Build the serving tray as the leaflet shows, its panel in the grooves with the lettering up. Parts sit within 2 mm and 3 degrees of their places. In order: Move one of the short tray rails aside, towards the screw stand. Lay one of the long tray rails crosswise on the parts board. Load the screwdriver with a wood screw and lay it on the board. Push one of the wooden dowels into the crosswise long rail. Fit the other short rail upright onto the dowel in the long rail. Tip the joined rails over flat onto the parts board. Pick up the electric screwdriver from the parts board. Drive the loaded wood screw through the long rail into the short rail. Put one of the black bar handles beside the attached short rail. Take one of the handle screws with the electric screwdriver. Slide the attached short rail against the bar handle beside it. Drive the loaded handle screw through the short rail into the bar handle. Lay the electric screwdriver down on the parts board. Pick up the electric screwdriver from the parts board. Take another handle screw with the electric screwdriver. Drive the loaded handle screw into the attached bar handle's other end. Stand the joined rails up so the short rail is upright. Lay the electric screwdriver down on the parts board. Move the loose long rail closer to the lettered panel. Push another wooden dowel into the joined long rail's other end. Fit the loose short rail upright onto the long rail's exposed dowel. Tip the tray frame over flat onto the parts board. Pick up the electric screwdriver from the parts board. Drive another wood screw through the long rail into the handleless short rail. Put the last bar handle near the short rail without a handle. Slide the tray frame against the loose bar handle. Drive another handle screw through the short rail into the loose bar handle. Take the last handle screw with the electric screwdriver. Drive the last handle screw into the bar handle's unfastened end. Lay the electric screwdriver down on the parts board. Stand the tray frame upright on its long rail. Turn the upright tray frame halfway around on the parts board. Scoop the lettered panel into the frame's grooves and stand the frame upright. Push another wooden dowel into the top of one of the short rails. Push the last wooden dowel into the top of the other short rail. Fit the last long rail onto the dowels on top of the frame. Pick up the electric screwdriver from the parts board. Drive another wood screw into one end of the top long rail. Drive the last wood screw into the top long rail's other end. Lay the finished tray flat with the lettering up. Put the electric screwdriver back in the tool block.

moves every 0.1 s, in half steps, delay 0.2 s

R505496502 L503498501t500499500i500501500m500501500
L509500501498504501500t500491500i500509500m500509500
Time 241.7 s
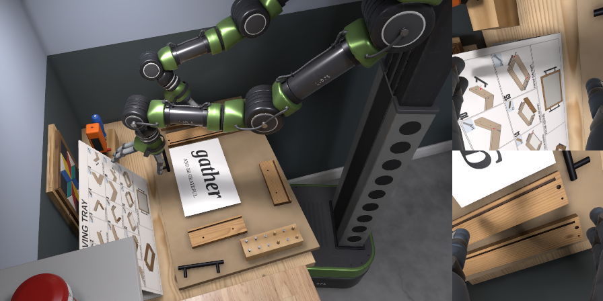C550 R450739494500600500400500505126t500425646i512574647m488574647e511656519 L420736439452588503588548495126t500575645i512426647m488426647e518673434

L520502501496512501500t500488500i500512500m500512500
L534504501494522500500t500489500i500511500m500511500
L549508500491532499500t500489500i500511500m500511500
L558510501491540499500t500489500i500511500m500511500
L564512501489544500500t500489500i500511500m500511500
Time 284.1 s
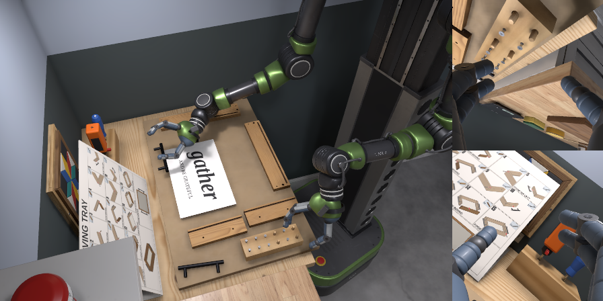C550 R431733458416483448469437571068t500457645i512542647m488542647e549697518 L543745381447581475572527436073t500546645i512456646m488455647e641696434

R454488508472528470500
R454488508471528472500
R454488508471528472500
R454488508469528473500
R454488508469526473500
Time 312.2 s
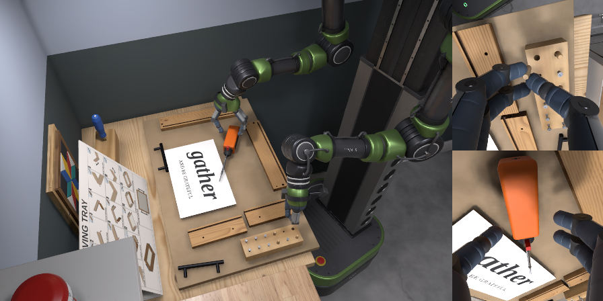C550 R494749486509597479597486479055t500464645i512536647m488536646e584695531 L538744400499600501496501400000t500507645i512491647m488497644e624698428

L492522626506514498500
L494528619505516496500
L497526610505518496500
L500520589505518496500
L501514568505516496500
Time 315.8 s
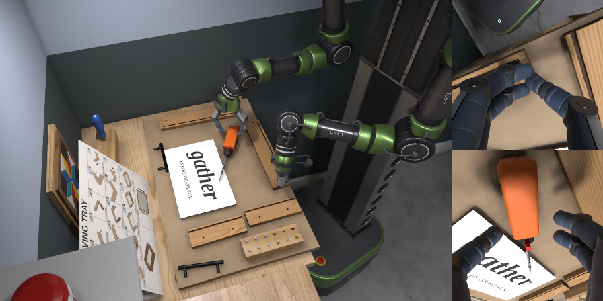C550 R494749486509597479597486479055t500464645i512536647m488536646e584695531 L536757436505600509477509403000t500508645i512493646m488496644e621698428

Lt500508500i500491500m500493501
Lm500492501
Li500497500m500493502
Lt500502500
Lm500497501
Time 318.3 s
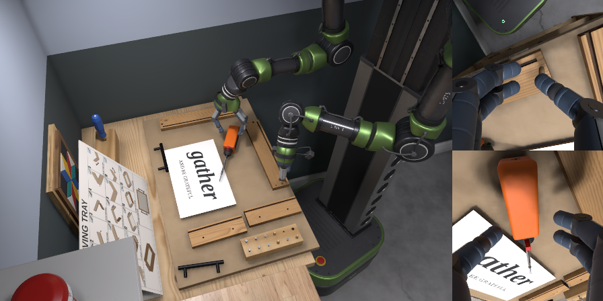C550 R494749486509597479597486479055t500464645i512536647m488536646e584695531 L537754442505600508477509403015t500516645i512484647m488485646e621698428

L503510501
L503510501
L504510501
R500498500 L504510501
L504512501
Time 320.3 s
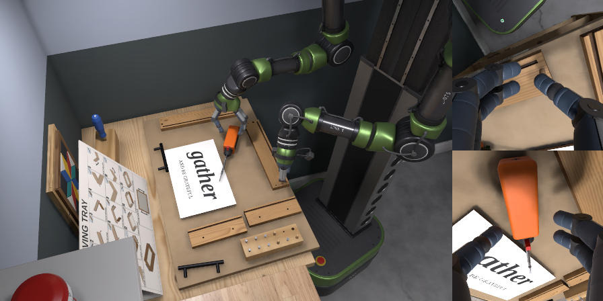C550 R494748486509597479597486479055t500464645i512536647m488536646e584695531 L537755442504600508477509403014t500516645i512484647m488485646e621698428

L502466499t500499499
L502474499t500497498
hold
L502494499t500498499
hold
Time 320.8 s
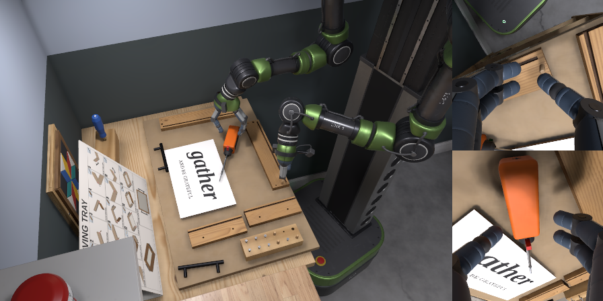C550 R494748486509597479597486479055t500464645i512536647m488536646e584695531 L538750442505600508477509403017t500518646i512484647m488485646e621698428

hold
hold
hold
hold
L518496496503504501500
L533492490506508504500
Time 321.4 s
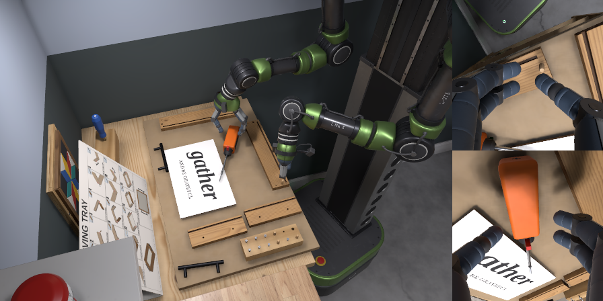C550 R494748486509597479597486479055t500464645i512536647m488536646e584695531 L538750441505600509477509403015t500517645i512484647m488485646e621698428

L543490485508510506500
L541490485508508506500
L530494489508506504500
hold
hold
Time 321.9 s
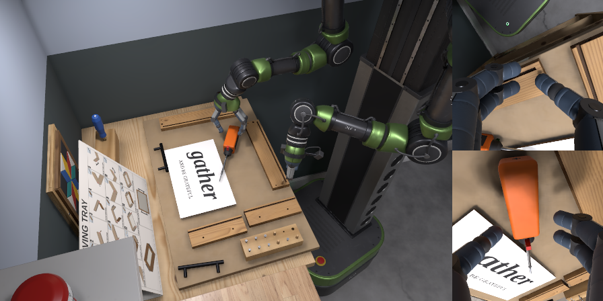C550 R494748486509597479597486479055t500464645i512536647m488536646e584695531 L545748439503599513471514405015t500517645i512484647m488485646e630698425

hold
hold
hold
B500503499
B501511496
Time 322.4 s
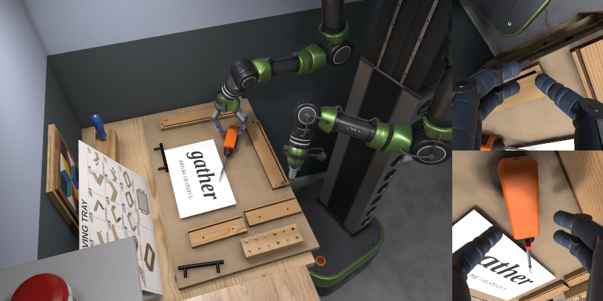C550 R494749486509597479597486479055t500464645i512536647m488536646e584695531 L545748439503599514471514405015t500517645i512484647m488485646e631698425

B502524492
L505500496500500500500 B502536489
L507500491 B503547485
B504556482
B505562480
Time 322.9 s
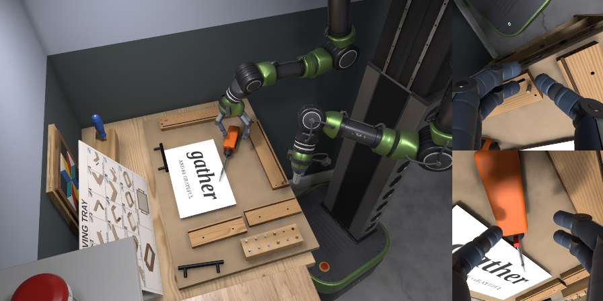C550 R500749478509597478596486476055t500464645i512536647m488536646e592695520 L550748430503599513468514406015t500517645i512484647m488485646e636698412

B504564480
B504563480
B504561480
B505556482
B504548485
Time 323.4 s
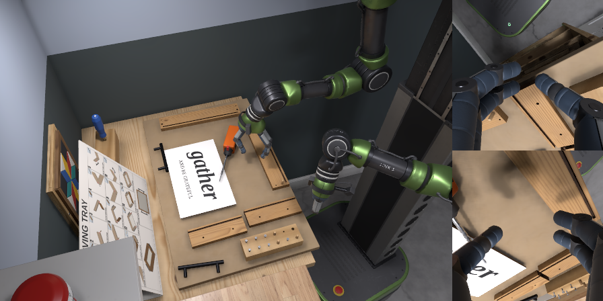C550 R516748457507597478594486469055t500464645i512536647m488536646e610695492 L562748404504599513461514409015t500517645i512484647m488485646e646698382

B503537488
B501526491
B500513496
hold
hold
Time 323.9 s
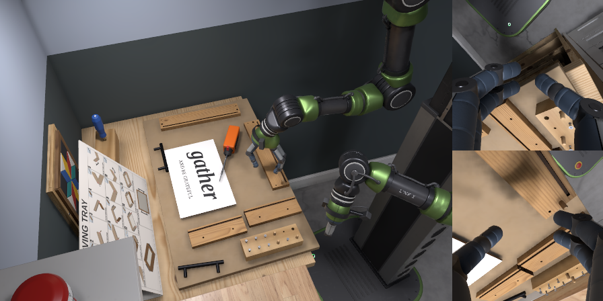C550 R523748444506597478593487465055t500464645i512536647m488536646e619695476 L567749390505599514458514411015t500517645i512484647m488485646e650698365

hold
hold
hold
R491498480503508501500t500498501i500502500m500502501
R477500466504516501500t500489501i500510500m500510501
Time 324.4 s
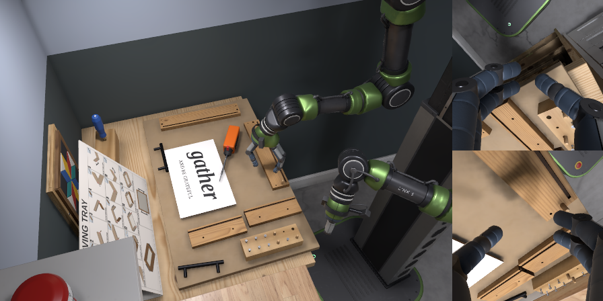C550 R523749445506597478593486465055t500463645i512536647m488536646e618695476 L567748391505599513458514411015t500517645i512484647m488485646e650698365

R457500445508528499500t500490500
R443502429509536497500
R434502415510542499500
R431502408512544498500
R430500404512546498500
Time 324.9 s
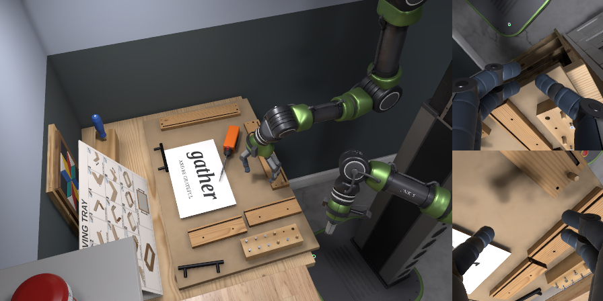C550 R514749435503598482584488448075t500453645i512545647m488545647e604698474 L567748391505599513458514410015t500517645i512484647m488485646e650698365

R430498404512546498500
R428498405512546498500
R428500407512546498500
R428500407512546498500
R428500407512546498500
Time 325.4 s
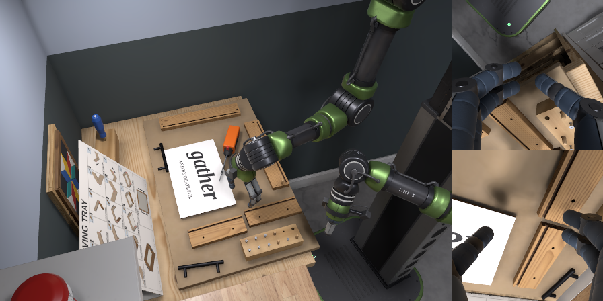C550 R499750415500600490562492422075t500453645i512546647m488546647e580696458 L567748391505599513458514411015t500517645i512484647m488485646e650698365

R432500410512544498500
R437498418510540499500
R451498433508532499500
R464498451506524500500
R480498473504514501500
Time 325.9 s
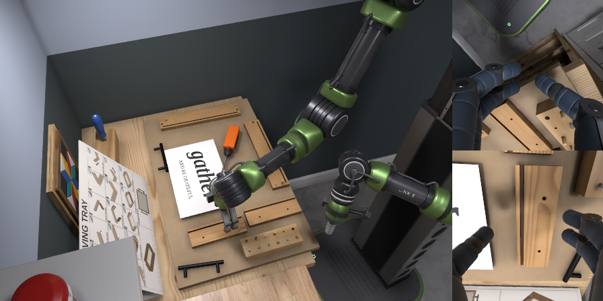C550 R485750397500600498536499407075t500453645i512546647m488546647e557684437 L567749391505599513458514411015t500517645i512484647m488485646e650698365

R492496488502508499500
hold
hold
hold
R501518504t500502500i500498500m500498500
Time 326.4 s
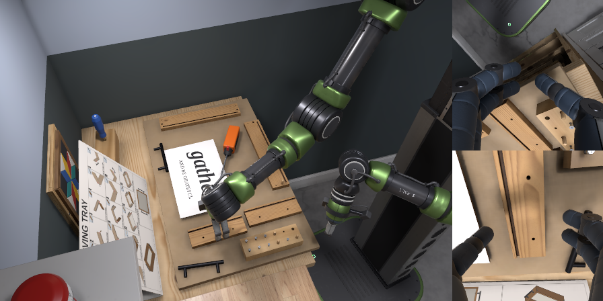C550 R482750394500600500530500405075t500453645i512546647m488546647e552680432 L567748391505599513458514411015t500517645i512484647m488485646e650698365

R500538506t500507500i500495500m500496500
R501556508t500502501i500498500m500498500
R500562506t500509500i500494500m500494500
R501556504499500503500t500498500i500501500m500500499
R501546504
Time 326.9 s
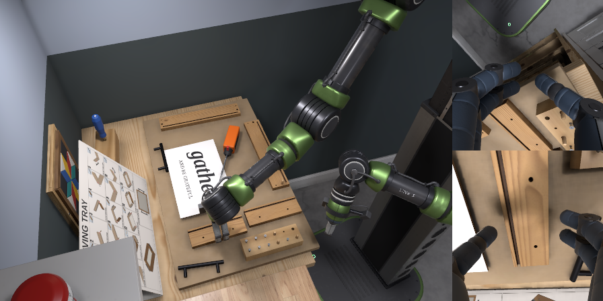C550 R482758394500600500530500405068t500458646i512542647m488543647e551678431 L567748391505599513458514411015t500517645i512484647m488485646e650698365

R503528501
R503514501m500502500
hold
hold
hold
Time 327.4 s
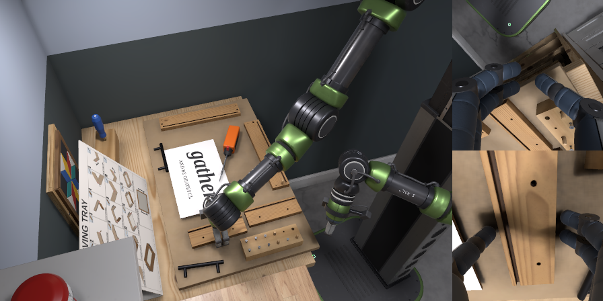C550 R482764395499600500530500405071t500456645i512543647m488543646e549677430 L567748391505599513458514411015t500517645i512484647m488485646e650698365

Rt500504500i500496500m500496500
Rt500512500i500488500m500488500
Rt500512500m500488500
Rt500504500i500497500m500496500
Rt500516496i500489497m500489498
Rt500531490i500477494m500477495
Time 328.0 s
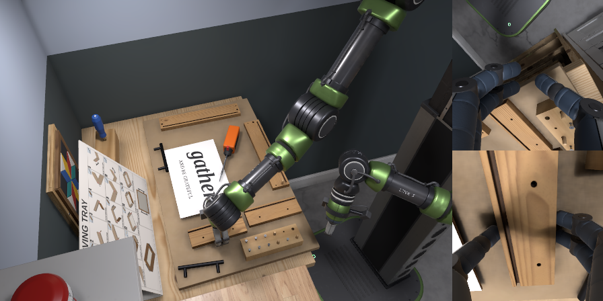C550 R482764395499600500530500405057t500463646i512536647m488536647e549677430 L567748391505599513458514411015t500517645i512484647m488485646e650698365

Rt500540484i500469491m500469491
Rt500537485i500469491
Rt500539484i500466490m500466490
hold
hold
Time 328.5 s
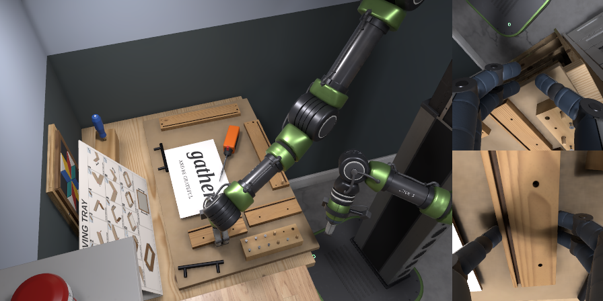C550 R482764395499600500530500405053t500466644i512536646m488536646e549677430 L567748391505599513458514411015t500517645i512484647m488485646e650698365

hold
hold
hold
hold
hold
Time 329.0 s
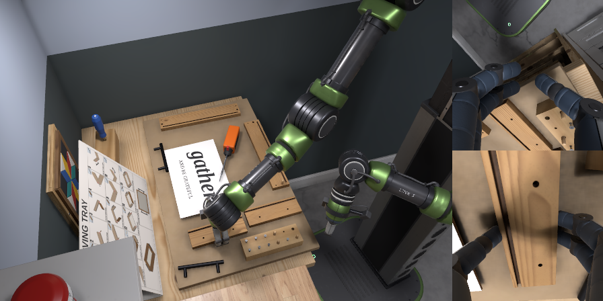C550 R482764395499600500530500405053t500466644i512536646m488536646e549677430 L567748391505599513458514411015t500517645i512484647m488485646e650698365

hold
hold
hold
hold
hold
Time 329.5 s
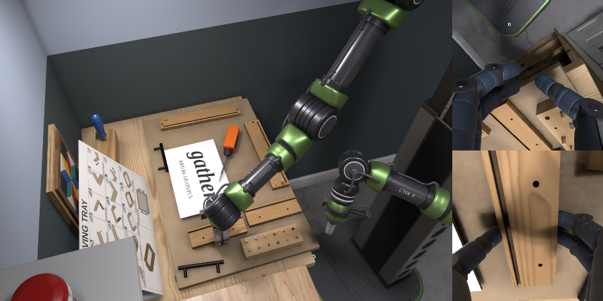C550 R482764395499600500530500405053t500466644i512536646m488536646e549677430 L567748391505599513458514411015t500517645i512484647m488485646e650698365

hold
R501474502 L515506501500498506500t500495500i500505500m500504500
R501452502499500498500 L530514502502494512500
R500434500494502494500 L549526501504490522500m500504500
R500430500487506488500 L562532501506488530500t500492497i500507497m500506498
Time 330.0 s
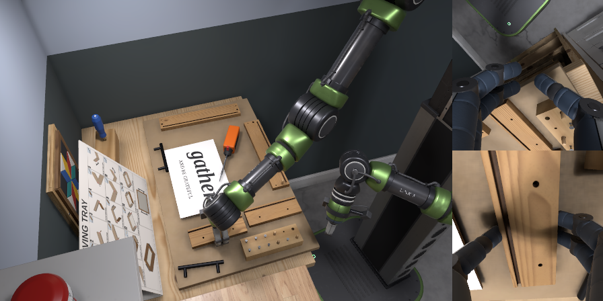C550 R482762395500600500530500405053t500466644i512536646m488536646e550678431 L568750391502599513458513410010t500514645i512487647m488487646e653697363

R500440500483510481500 L573540502508486535500t500499500i500501500m500501500
R496454499479512478500 L577542502511488536500
R496470499480510480500 L579544501515488537500i500498501m500499501
R496480499483508483500 L578544500520492538500
L578544500524492536500
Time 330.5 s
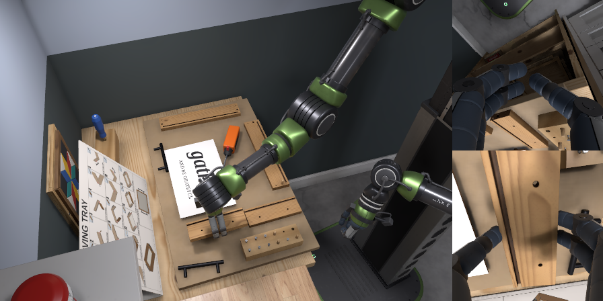C550 R482751394511599488523486404053t500466644i512536646m488536646e548678434 L582757392478596518464509407004t500511645i512490647m488490646e670691348

L578544500525494536500
L572540500526496531500
L564536501526498525500
L549528500521500518500
L536520500517500513500
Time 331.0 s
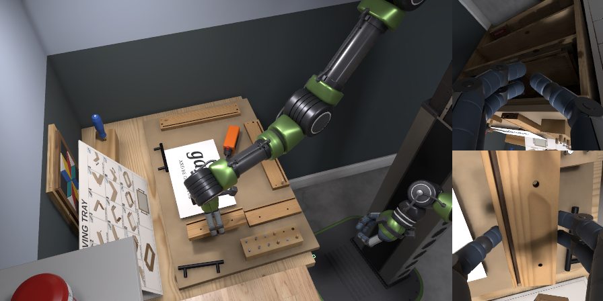C550 R482749394515598484521481404053t500466644i512536646m488536646e546677435 L596766392455584532465516408005t500511645i512490647m488489646e669682324

L522512501512500509500
hold
hold
hold
hold
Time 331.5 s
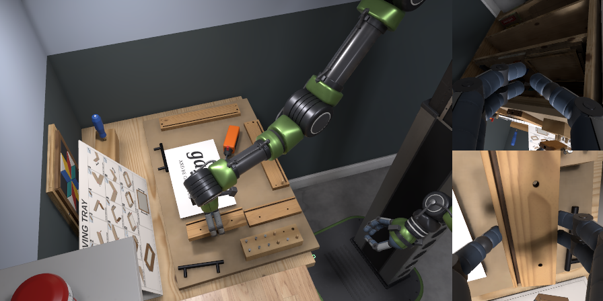C550 R481749394515598484521481404053t500466644i512536646m488536646e546677435 L600769392450578538463521409005t500511645i512490647m488489646e659679315

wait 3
L501498504
R501498504
hold
Rt500538485m500465489
R501498502 L501500504
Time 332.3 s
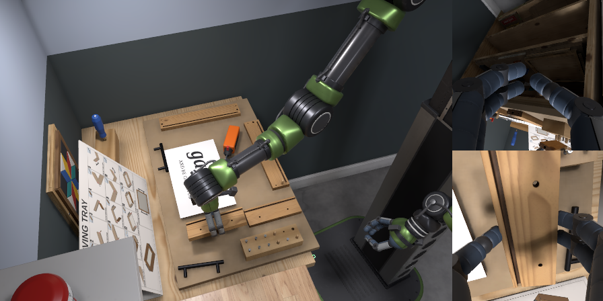C550 R481749394515598484521481404053t500466644i512536646m488536646e546678435 L600769392450578538463521409005t500511645i512490647m488489646e659679315

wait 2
B500497500
B500489500
B500477500
B500465499
B500454499
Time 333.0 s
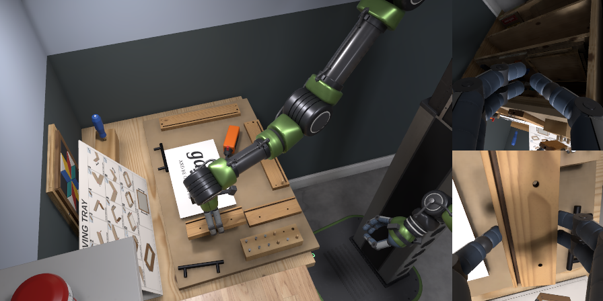C550 R480749397515598485521482404053t500466644i512536646m488536646e544677439 L599769395450578539463522410005t500511645i512490647m488489646e657680320

B499445499
B499439499
B500435499
B500433499
B500433499
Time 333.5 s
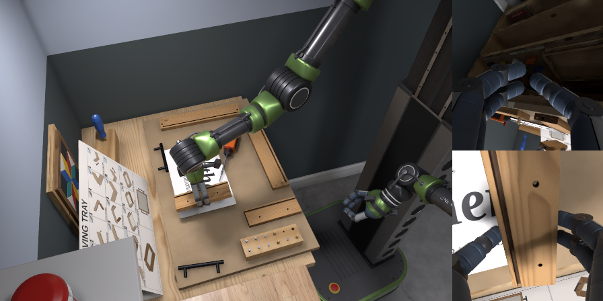C550 R467749425515597484520481404053t500466644i512536646m488536646e533677466 L586769423451578538463521410005t500511645i512490647m488489646e645680346

B499436499
B500441499
B499448499
B500458499
B500469499
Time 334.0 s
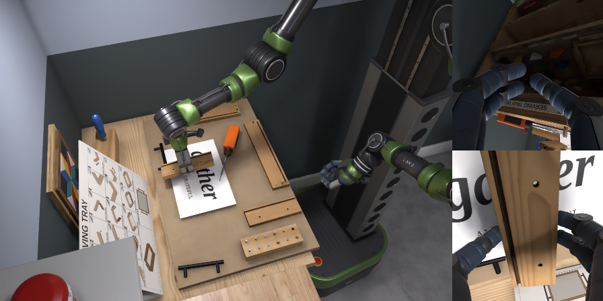C550 R453750457515597484520481404053t500466644i512536646m488536646e520677495 L572769454451578538463521410005t500511645i512490647m488489646e631680375

B500480499
hold
hold
hold
hold
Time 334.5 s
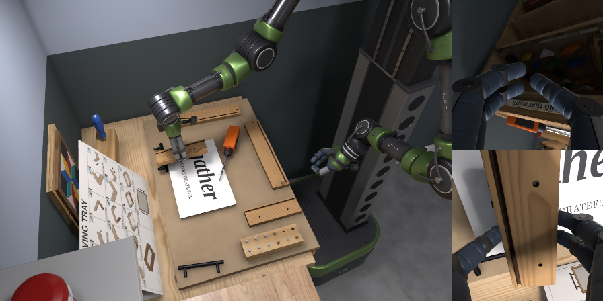C550 R450750463515597484520481404053t500466644i512536646m488536646e516677504 L569769460451578539463521410005t500511645i512490647m488489646e627679383

hold
hold
R510496488494504496500 L498502494504500505500
R523492464488508491500 L495504480511500513500
R539490437480514486500 L492508465517502519500
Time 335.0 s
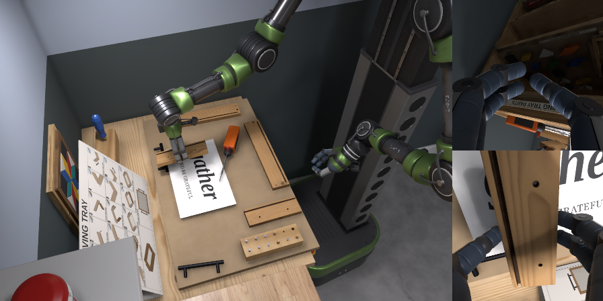C550 R451749462516597482519479404053t500466644i512536646m488536646e516677503 L569769460450577540462522410005t500511645i512490647m488489646e627679383

R550488419474518482500 L489508457523502524500
R559486409470522477500 L490506461521502522500
R564484405470524475500 L496504470517502517500e614484540
R566484406469526473500 L501502485510502511500e591490542
R568484410471526472500
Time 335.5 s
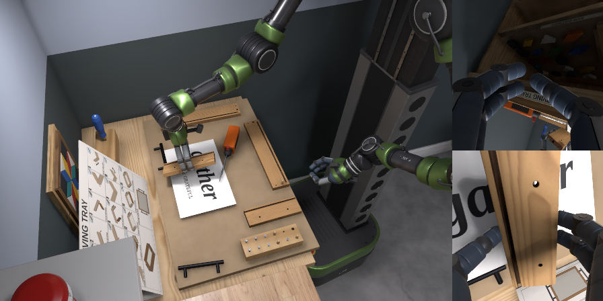C550 R461747446524590465504463407053t500466644i512536646m488536646e516676501 L567770452441564549458528414005t500511645i512490647m488490646e640675382

R570484416470526470500
R571484419472526470500 L501500502
R574486427474528469500 Le497502499
R576484434474528469500 Le492502494
R578484445473528467500 Le483502489
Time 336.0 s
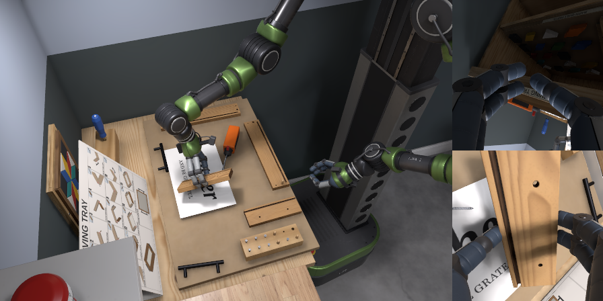C550 R475744427532576443478448418053t500466644i512536646m488536646e518677499 L567770451440561551457529414005t500511645i512490647m488490646e649674388

R579482455475526466500 Le483500487
R581482465477526466500 Le482502485
R580482476477526466500 Le482500485
R582482486478526463500 Le482500485
R582482496478524461500t500537486i500466489m500465488 Le482500485
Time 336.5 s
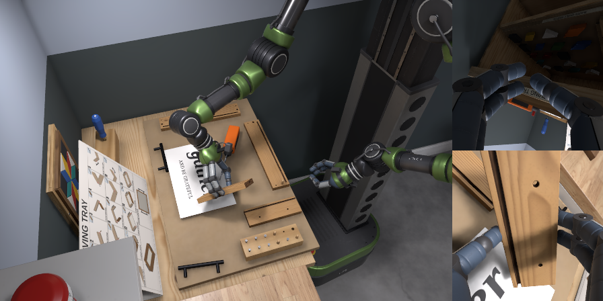C550 R491741417535557426451444434053t500466644i512536646m488536646e526683503 L567770451440561551457529414005t500511645i512490647m488490646e650674388

R582480509480522461500 Le482500485
R579480519481520460500 Le482500485
R578480529481520460500 Le482500485
R577482536483518459500 Le482500485
R575482543483518457500 Le482500485
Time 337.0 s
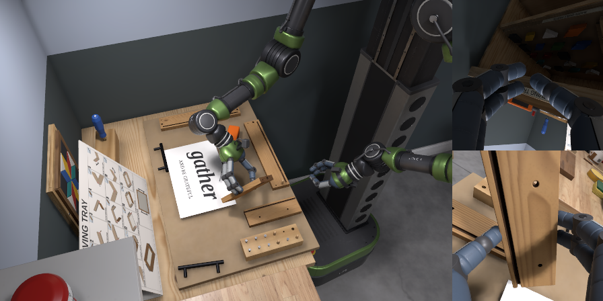C550 R507736417534537414427453451053t500466644i512536646m488536646e538691514 L567770451440561551457529414005t500511645i512490647m488490646e650674388

R573482550485516457500 Le482500485
R569480556485514457500 Le482500485
R568480561485514457500 Le482500485
R567480563484512455500 Le482500485
R566482566486510454500 Le482500485
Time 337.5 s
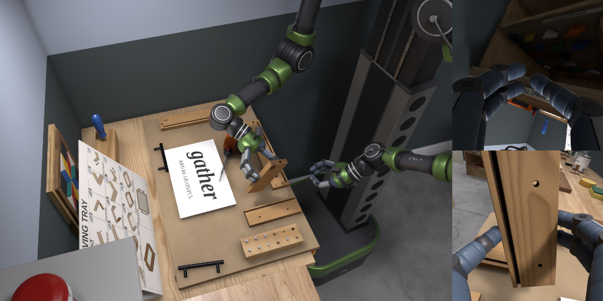C550 R522732427532518407410474464053t500466644i512536646m488536646e552697527 L567770451440561551457529414005t500511645i512490647m488490646e650674388

R561488565487508458500 Le482500485
R555498559489508464500 Le482500485
R538518542491506476500 Le482500485
R521532522495502485500 Le482500485
R507530508 Le482500485
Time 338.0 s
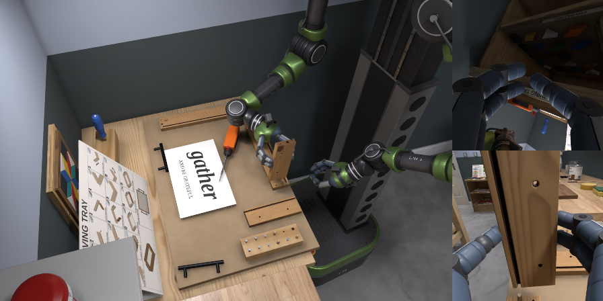C550 R534731439528502404404498472053t500466644i512536646m488536646e565698537 L567770452439561551457529414005t500511645i512490647m488490646e650674388

Le482500485
R501506502500500500500 Le482500485
Le482500485
Le482500485
Le482500485
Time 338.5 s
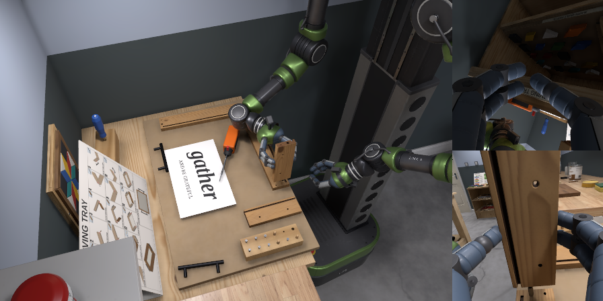C550 R535735440528500404404500472053t500466644i512536646m488536646e564698537 L567770451440561551457529414005t500511645i512490647m488490646e650674388

Le482500485
Le482500485
R501502502
R502508499500504500500
R502510499 Le499500498
R503508501
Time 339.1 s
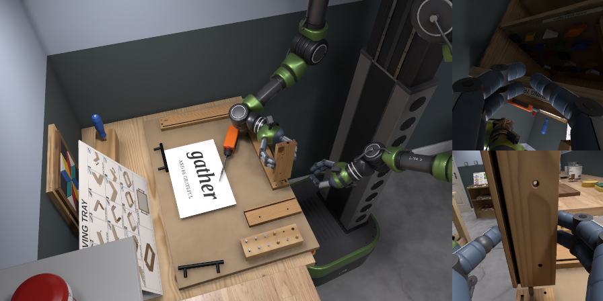C550 R535735440527500404404500473053t500466644i512536646m488536646e564698537 L567770451440561551457529414005t500511645i512490647m488490646e650674389

hold
hold
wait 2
R500502500
R502508499 Le491500493
R502510499
